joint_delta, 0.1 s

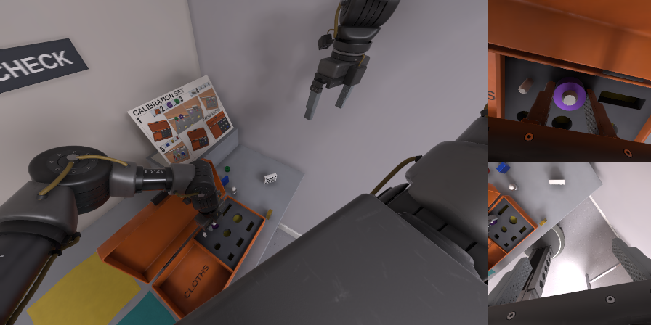R joints -3 137 18 122 -69 44 140, 359 -432 477, 0 0 -100, 0 -100 0, 110. L joints 86 -14 -118 90 -63 -3 -140, 399 -63 64, 0 0 -100, 44 -90 0, 39. Torso joints 862. Base. Head -30 48. Camera 118 -39 706, 58 -33 -74, -50 -87 0

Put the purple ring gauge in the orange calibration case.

R501500500501500500500500 L500499500502499499503517 B500500500
